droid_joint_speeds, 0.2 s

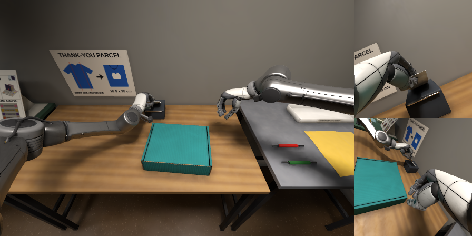R joints 67 72 -68 115 87 -43 15, 637 -208 1013, -7 13 -99, 71 70 5, 9, tips 16 38 134, 24 63 135, 6 63 135, -11 64 131. L joints 62 46 -90 75 -42 -39 146, 833 140 934, 68 -28 -68, -70 0 -71, 0, tips 18 -46 133, 25 -58 134, 7 -58 134, -11 -46 60. Torso joints 738. Base. Head 0 42. Camera 140 -1 1443, 74 0 -67, 0 -100 0

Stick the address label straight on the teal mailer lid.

[0.01, 0.00, 0.01, 0.00, 0.01, -0.01, 0.00, 0.91, 0.000, 0.000, 0.000, 0.000, 0.000, 0.000, 0.000, 0.000, 0.000, 0.000, 0.000, 0.000, 0.07, 0.06, 0.01, 0.12, 0.15, -0.01, -0.12, 1.00, 0.000, 0.000, 0.000, 0.000, 0.000, 0.000, 0.000, 0.000, 0.000, 0.000, 0.000, 0.000, -0.007, 0.000, 0.000, 0.00, 0.00, 0.00]
